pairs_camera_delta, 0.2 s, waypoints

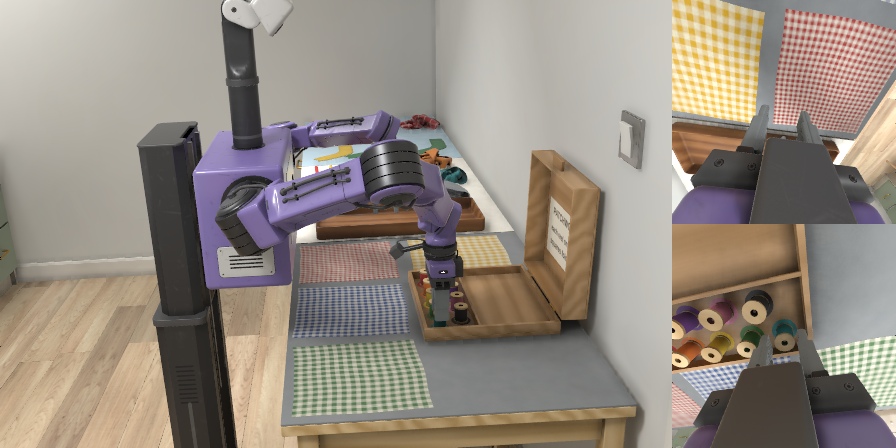R 218 179 1560, 6 94 35, 1 35 -94, 38. L 129 -42 1934, 5 94 34, -100 5 2, 42. Base. Camera 762, -5 -94 -34

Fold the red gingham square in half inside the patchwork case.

R: position x=-21 y=-51 z=+17 rotation rx=-1.2 ry=-11.3 rz=-3.9 | L: position x=+4 y=+9 z=-2 rotation rx=+0.1 ry=+3.4 rz=+1.5 | base forward=+0 left=+0 turn_left=+0.0
